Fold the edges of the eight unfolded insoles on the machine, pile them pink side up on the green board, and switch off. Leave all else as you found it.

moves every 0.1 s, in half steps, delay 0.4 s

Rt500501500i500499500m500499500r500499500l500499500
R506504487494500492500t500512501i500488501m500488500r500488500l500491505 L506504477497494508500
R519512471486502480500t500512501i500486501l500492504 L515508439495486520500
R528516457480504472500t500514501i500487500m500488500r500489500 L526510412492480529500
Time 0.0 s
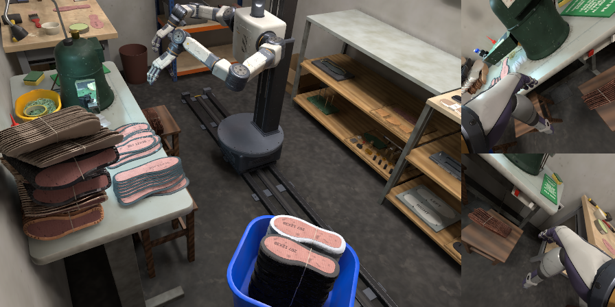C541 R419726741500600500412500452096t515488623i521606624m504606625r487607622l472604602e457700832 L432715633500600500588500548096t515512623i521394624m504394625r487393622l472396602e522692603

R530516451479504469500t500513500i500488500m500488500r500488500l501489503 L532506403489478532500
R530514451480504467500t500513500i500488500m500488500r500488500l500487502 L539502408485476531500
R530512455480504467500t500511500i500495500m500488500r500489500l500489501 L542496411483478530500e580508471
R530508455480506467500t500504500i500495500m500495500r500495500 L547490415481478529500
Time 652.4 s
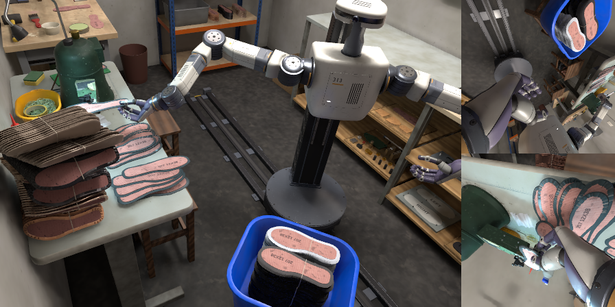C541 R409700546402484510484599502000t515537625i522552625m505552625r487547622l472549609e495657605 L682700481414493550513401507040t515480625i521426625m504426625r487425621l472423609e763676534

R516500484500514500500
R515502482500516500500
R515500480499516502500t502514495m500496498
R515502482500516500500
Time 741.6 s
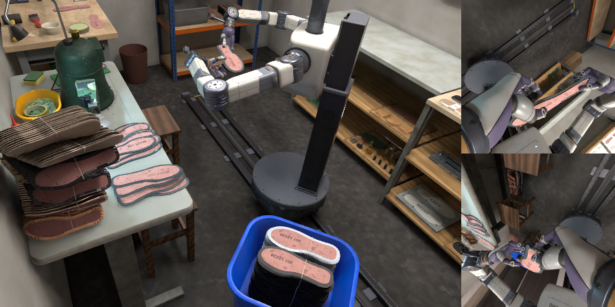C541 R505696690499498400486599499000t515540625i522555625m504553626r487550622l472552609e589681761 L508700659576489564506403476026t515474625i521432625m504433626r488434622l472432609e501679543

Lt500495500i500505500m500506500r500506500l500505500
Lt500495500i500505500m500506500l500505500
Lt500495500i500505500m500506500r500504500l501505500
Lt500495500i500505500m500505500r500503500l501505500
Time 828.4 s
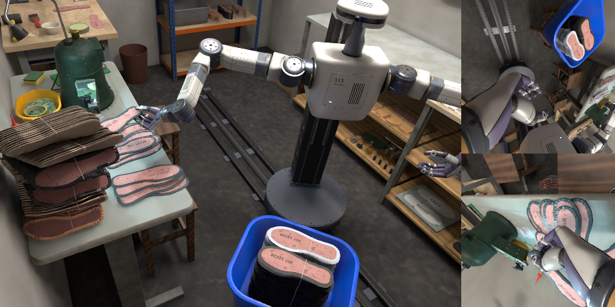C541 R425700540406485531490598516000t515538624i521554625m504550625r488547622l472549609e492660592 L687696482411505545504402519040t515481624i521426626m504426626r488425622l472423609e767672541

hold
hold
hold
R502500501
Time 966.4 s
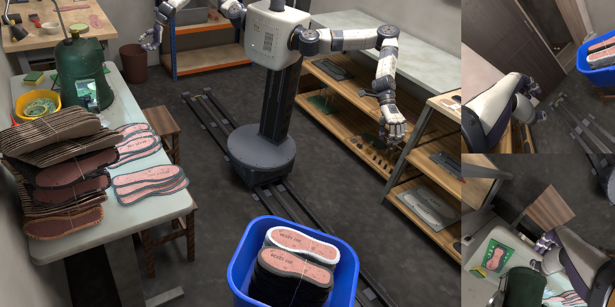C541 R394705708421531447526595517022t515528624i521565626m504565626r487565622l473567609e472649791 L670708524505595469484531594040t515480624i521426625m504426625r488426622l473423609e689651639

B504513466
B505516459
B506519451
B505522445
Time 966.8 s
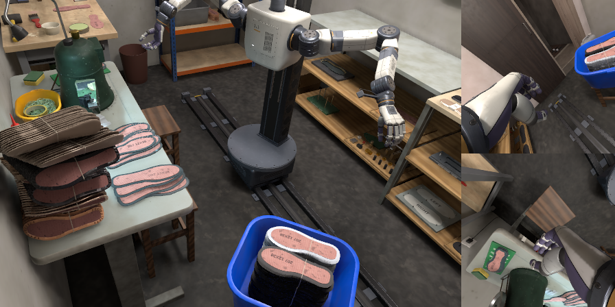C541 R395705711420531449526595517022t515528624i521565626m504565626r487565622l473567609e475649792 L667707521504595469487531594040t515480624i521426625m504426625r488426622l473423609e688651635

B505526439
B505529434
B504532429
B502534424
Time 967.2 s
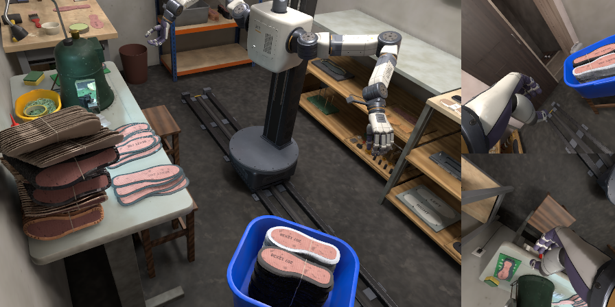C541 R401705727414531459528595513022t515528624i521565626m504565626r487565622l473567609e490649798 L648707505501595469498531595040t515480624i521426625m504426625r488426622l473423609e683651616

B500537421
B499539418
B496540416
B493540416
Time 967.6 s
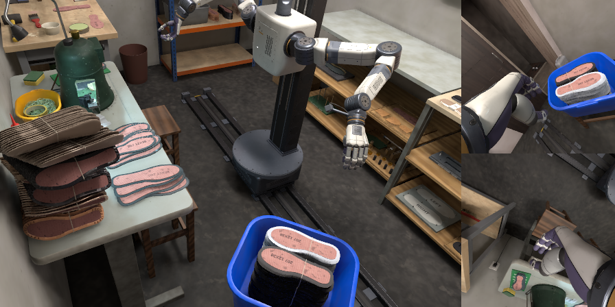C541 R420705752407531479530595507022t515528624i521565626m504565626r487565622l473567609e527649802 L612708482494595470519531593040t515480624i521426625m504426625r488426622l473423609e669651579

L502498501 B491540416
B488539415
B486537415
B485535418
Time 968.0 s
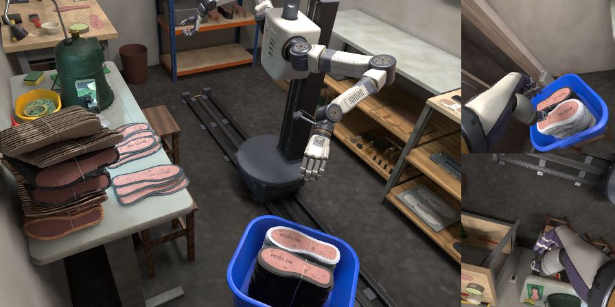C541 R450705776405531502531595500022t515528624i521565626m504565626r487565622l473567609e567649798 L571708467487595472541531586040t515480624i521426625m504426625r488426622l473423609e650651547

B483533421
B482530424
B482526429
B482523434
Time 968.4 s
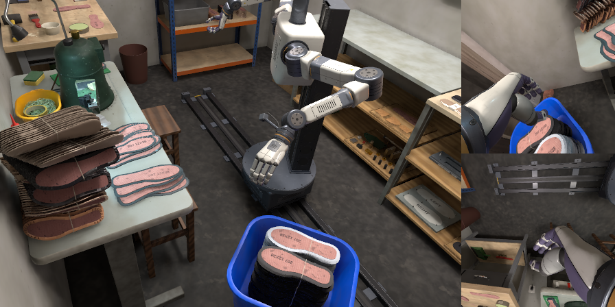C541 R490705793408531525530595492022t515528624i521565626m504565626r487565622l473567609e609649786 L531708463480595476561531573040t515480624i521426625m504426625r488426622l473423609e627651522

B483520440
B485516446
B486513453
B488511461
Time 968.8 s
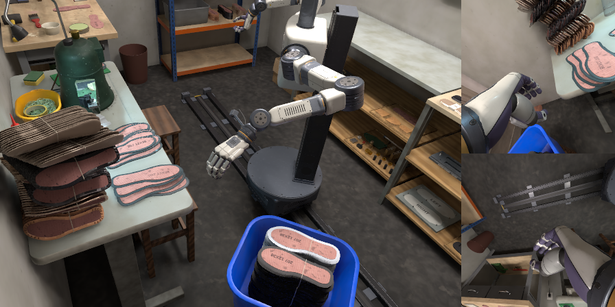C541 R531705801416531545527595486022t515528624i521565626m504565626r487565622l473567609e645649769 L499708471476595481575531558040t515480624i521426625m504426625r488426622l473423609e607651507

B491509468
B493506476
B495503484
hold
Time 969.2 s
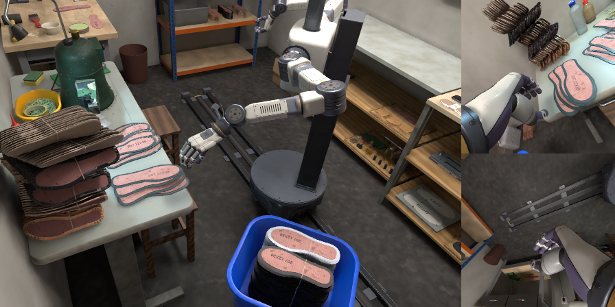C541 R558705803423531556525595482022t515528624i521565626m504565626r487565622l473567609e663649758 L481708480473595485583531547040t515480624i521426625m504426625r488426622l473423609e595651503

hold
hold
hold
hold
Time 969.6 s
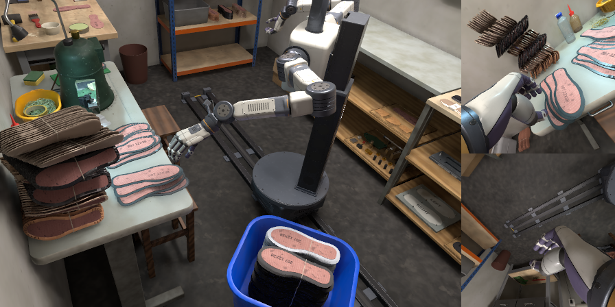C541 R574705802428531562524595480022t515528624i521565626m504565626r487565622l473567609e675649750 L472708487472595487586531540040t515480624i521426625m504426625r488426622l473423609e587651500

hold
hold
hold
hold
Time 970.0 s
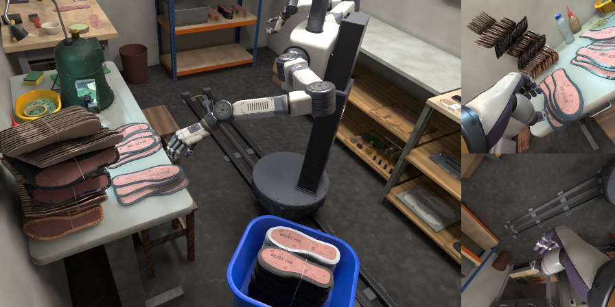C541 R574705803428531562524595480022t515528624i521565626m504565626r487565622l473567609e675649750 L472708487472595487586531541040t515480624i521426625m504426625r488426622l473423609e588651500

hold
hold
hold
hold
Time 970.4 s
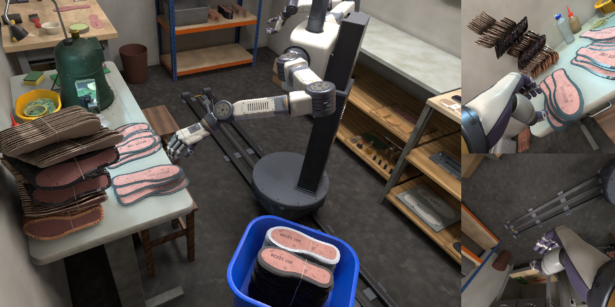C541 R574705802428531562524595480022t515528624i521565626m504565626r487565622l473567609e675649750 L472708487472595487586531541040t515480624i521426625m504426625r488426622l473423609e588651500

Lt508497501i500493501m500498501
Lt534480496i501472498m500485503r500492501l499499500
Lt550459482i503452488m500463501r498474501l496488498
Lt543442465i505446477m501434483r496446488l492475493
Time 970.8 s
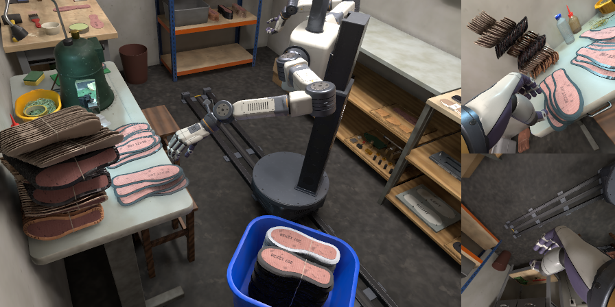C541 R574705802428531562524595480022t515528624i521565626m504565626r487565622l473567609e675649750 L472708487472595487586531541040t515480624i521426625m504426625r488426622l473423609e588651500

Lt511438456i504461476m501445480r496445479l490462482
Lt489454467i502481485r497461478
Lt491479483i501494493l496485488
Lt493494496i501500500m500502501
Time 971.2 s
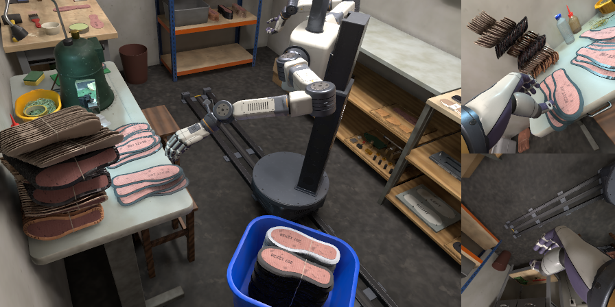C541 R574705802428531562524595480022t515528624i521565626m504565626r487565622l473567609e675649750 L472708487472595487586531541045t559453615i523387619m503398628r486407624l470416608e588651500

Lt496505508i501508507m500536517r501515511l500502501
Lt490512515i502521517m500588504r504566519l504531515
Lt482518516i502526518m501598460r507600487l513571502
Lt478515510m501562441r506581445l516574468
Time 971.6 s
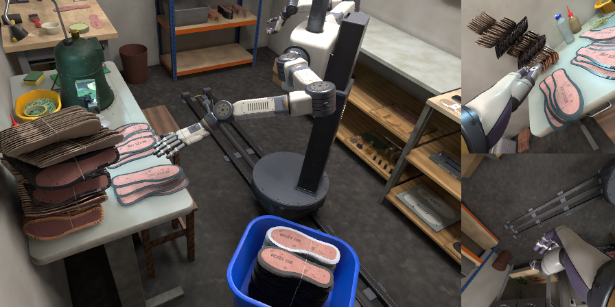C541 R574705802428531562524595480022t515528624i521565626m504565626r487565622l473567609e675649750 L472707487472595487586531541028t561399576i527359600m504353609r483357601l461382591e588651500

Lt484510504m501518457l508545451
Lt492505501i500505503l505510466
Lt498503500m500500493l503499490
Lt500503501r500499496l501499495
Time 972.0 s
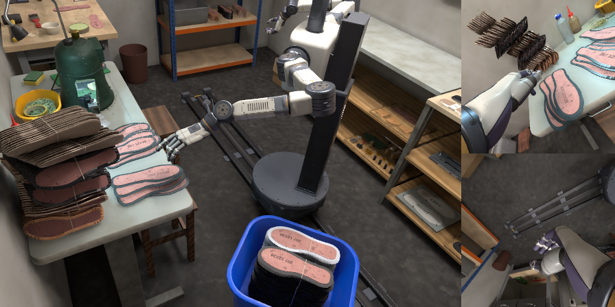C541 R574705802428531562524595480022t515528624i521565626m504565626r487565622l473567609e675649750 L472708487472595487586531541000t545413592i529382618m505455595r488447606l473437601e588651500

Lt500502500i500501500
L487522512500498500500t500501500l500500498
L470556532500496500500t499500500l500500499
L453580549500494500500
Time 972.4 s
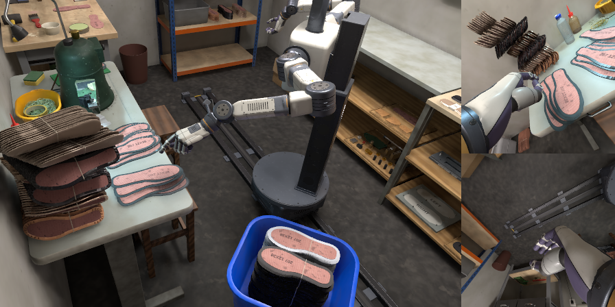C541 R574705802428531562524595480022t515528624i521565626m504565626r487565622l473567609e675649750 L472707487472595487586531541000t533420594i529389621m506460567r490463562l478463558e588651500

L448586552500494500500
L454582547500494500500
L461580539500494500500e433540498
L473570522e451530500
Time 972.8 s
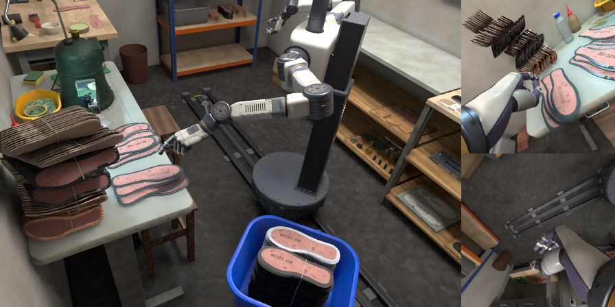C541 R574705803428531562524595480022t515528624i521565626m504565626r487565622l473567609e675649750 L468714491472595487585531542000t533422594i529390621m505460564r490462559l478463554e581657499

L483560507e461520501
L492542497e477510500
hold
L500504500
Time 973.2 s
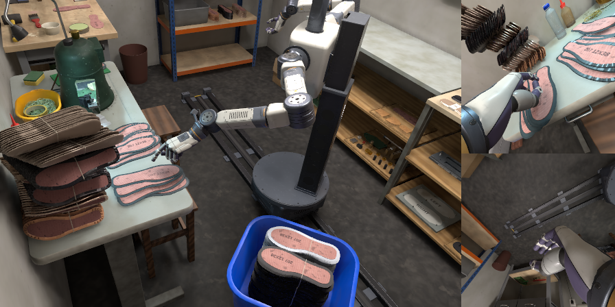C541 R574705803428531562524595480022t515528624i521565626m504565626r487565622l473567609e675649750 L459731500473595486583531546000t533422594i529390621m505460564r490462559l478463554e568665498

hold
hold
hold
hold
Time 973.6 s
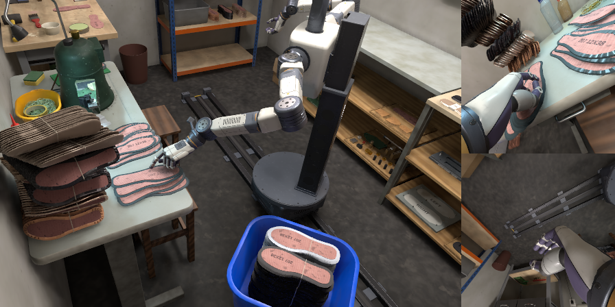C541 R574705802428531562524595480022t515528624i521565626m504565626r487565622l473567609e675650750 L457738500473595486583531546000t533422594i529390621m505460564r490462559l478463554e565666498

hold
hold
L500504500
L500506500
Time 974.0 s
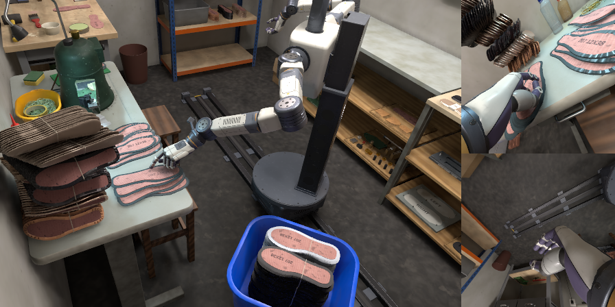C541 R574705802428531562524595480022t515528624i521565626m504565626r487565622l473567609e675650750 L458738500473595486583531546000t533422594i529390621m505460564r490462559l478463554e565666498

L500508500
L500508500
L500508500
L500508500
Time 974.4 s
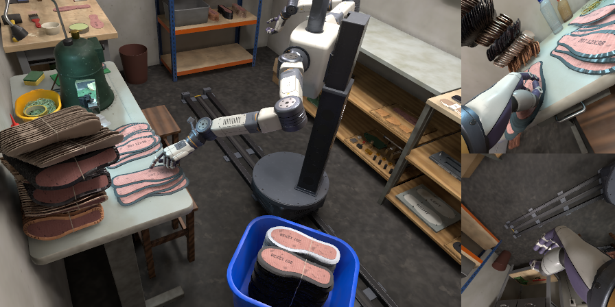C541 R574705802428531562524595480022t515528624i521565626m504565626r487565622l473567609e675650750 L458738500473595485583531546000t533422594i529390621m505460564r490462559l478463554e565666498

L500508500
L500508500
L500500500
Li499502501
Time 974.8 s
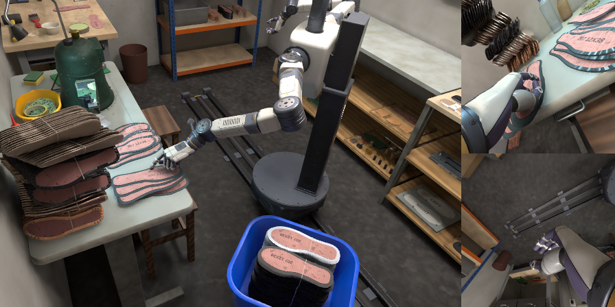C541 R574705802428531562524595480022t515528624i521565626m504565626r487565622l473567609e675650750 L458740500473595485583531546000t533422594i529390621m505460564r490462559l478463554e564666499

hold
Li499502501
hold
Li500503501
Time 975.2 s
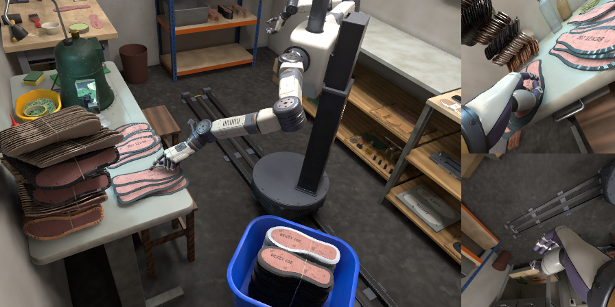C541 R574705803428531562524595480022t515528624i521565626m504565626r487565622l473567609e675650750 L458740500472595485583531546000t533422594i529389621m505460564r490462559l478463554e564666499

hold
L499502504
L500502511
L503504522
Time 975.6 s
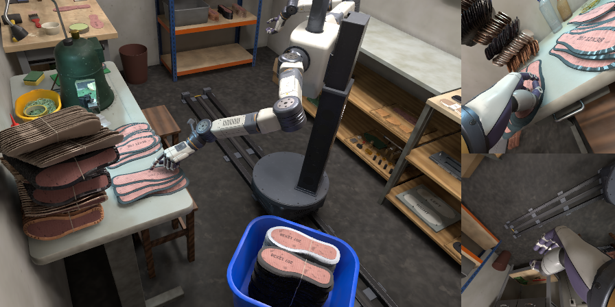C541 R574705803428531562524595480022t515528624i521565626m504565626r487565622l473567609e675650750 L458740500472595485583531546000t533422594i529389621m505460564r490462559l478463554e564666499

L507504528i499502500
L513502534
L523502538e513512500
L527502537i500503501e530542500
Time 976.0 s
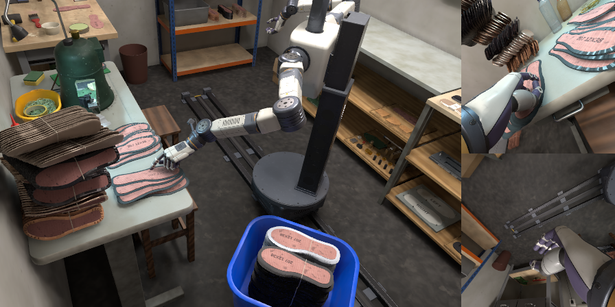C541 R574705802428531562524595480022t515528624i521565626m504565626r487565622l473567609e675650750 L458740501472595485583531546000t533422594i529390621m505460564r490462559l478463554e564666499

L529500533e550580503
L527500533500500500500i500504502e559612512
L524500528e562644530
L518504527501500498500i501502501e551648543
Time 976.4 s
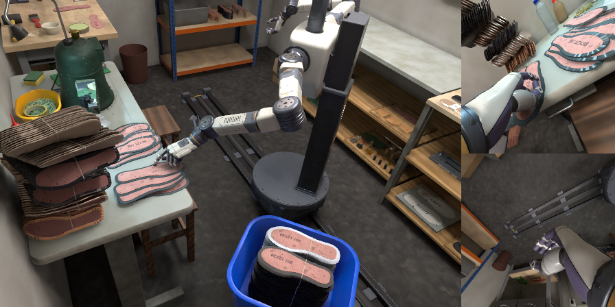C541 R574705803428531562524595480022t515528624i521565626m504565626r487565622l473567609e675650750 L461740508473595485583531546000t533422594i528390621m505460564r490462559l478463554e567670498

L511504523i501501500e529608540
L507504517501502498500i501500500e513554524
Le504516508
hold
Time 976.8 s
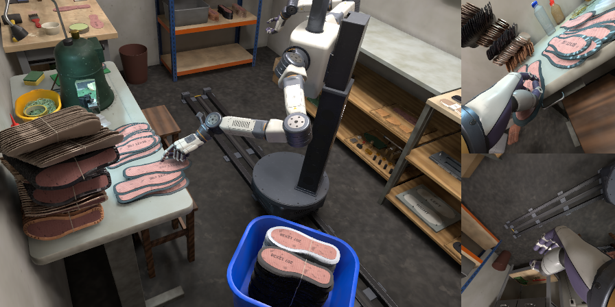C541 R574705802428531562524595480022t515528624i521565626m504565626r487565622l473567609e675650750 L466740513472595485583532546000t533422594i528392622m505460564r490462559l478463554e576688501

hold
hold
hold
hold
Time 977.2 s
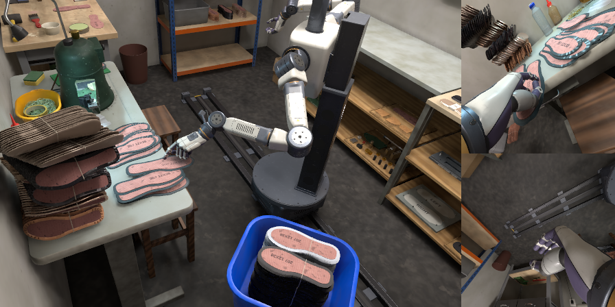C541 R574705803428531562524595480022t515528624i521565626m504565626r487565622l473567609e675650750 L468740517473595485583531546000t533422594i529390621m505460564r490462559l478463554e580702506

Li500503501
hold
hold
hold
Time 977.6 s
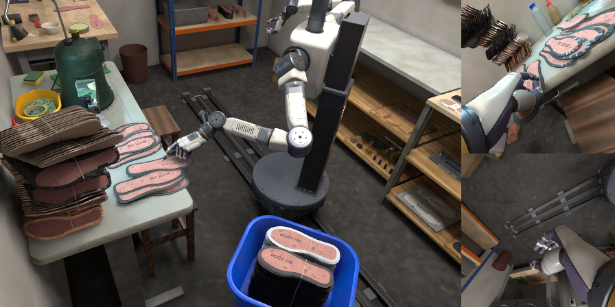C541 R574705802428531562524595480022t515528624i521565626m504565626r487565622l473567609e675650750 L468740517473595485583531546000t533422594i529390621m505460564r490462559l478463554e580702506

hold
hold
hold
hold
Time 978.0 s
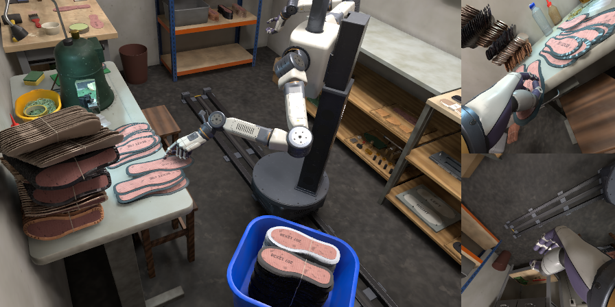C541 R574705803428531562524595480022t515528624i521565626m504565626r487565622l473567609e675650750 L468740517473595485583531546000t533422594i529390621m505460564r490462559l478463554e580702506

hold
hold
hold
hold
